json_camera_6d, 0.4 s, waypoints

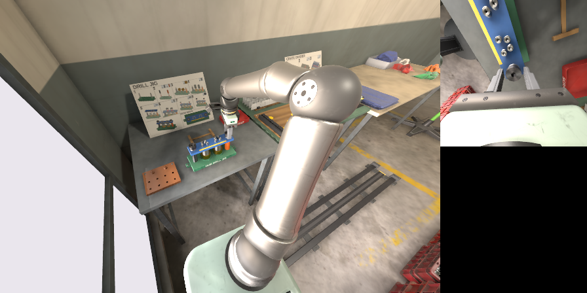R 38 -66 718, 0 70 72, -22 -70 68, 43. Base. Head -22 46. Camera 598, 0 -69 -72
{"arm": {"position": [0.038, -0.066, 0.718], "rotation": [-0.975, 0.159, -0.157, -0.223, -0.699, 0.680], "gripper": 0.043}, "base": [0.000, 0.000, 0.000], "head": [-0.381, 0.803]}

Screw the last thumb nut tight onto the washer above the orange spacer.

{"arm": {"position": [0.038, -0.066, 0.718], "rotation": [-0.483, 0.629, -0.610, -0.876, -0.344, 0.339], "gripper": 0.043}, "base": [0.000, 0.000, 0.000], "head": [-0.379, 0.803]}
